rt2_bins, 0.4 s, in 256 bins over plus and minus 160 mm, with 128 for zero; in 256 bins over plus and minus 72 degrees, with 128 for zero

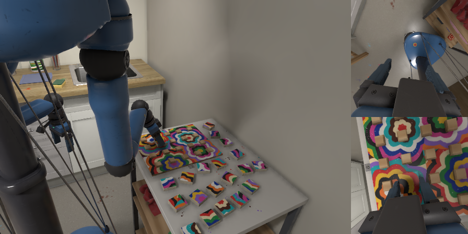R 469 -90 890, 38 -21 -90, -50 -87 0, 53. L 147 224 906, 0 0 -100, 0 -100 0, 94. Base. Camera -293 -671 1571, 73 47 -49, 56 -83 5

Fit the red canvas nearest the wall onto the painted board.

0 128 128 121 128 128 128 71 128 128 128 128 128 128 0 128 128 128
